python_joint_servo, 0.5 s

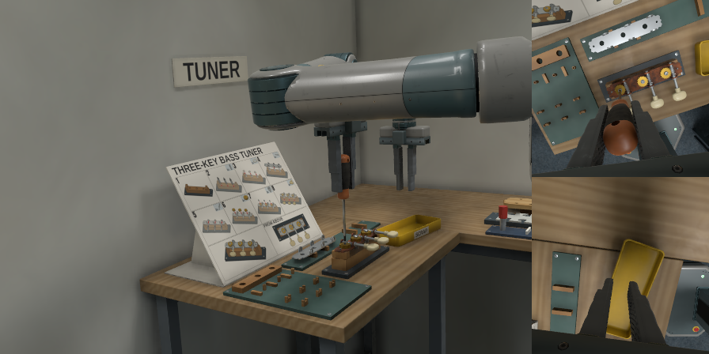R joints 78 73 -84 122 -96 87 -33, 472 -411 128, -1 0 -100, -99 15 1, 22. L joints 88 9 -84 102 89 -97 72, 523 -59 202, 0 0 -100, -34 -94 0, 33. Torso joints 784. Base. Camera 67 1153 475, 47 -86 -19, -88 -46 -6
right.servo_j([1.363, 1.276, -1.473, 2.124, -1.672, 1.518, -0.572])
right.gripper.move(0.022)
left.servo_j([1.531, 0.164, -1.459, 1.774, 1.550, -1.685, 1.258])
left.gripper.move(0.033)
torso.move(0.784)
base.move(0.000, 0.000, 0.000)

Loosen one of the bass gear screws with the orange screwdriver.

left.servo_j([1.550, 0.156, -1.444, 1.769, 1.572, -1.701, 1.053])
left.gripper.move(0.023)
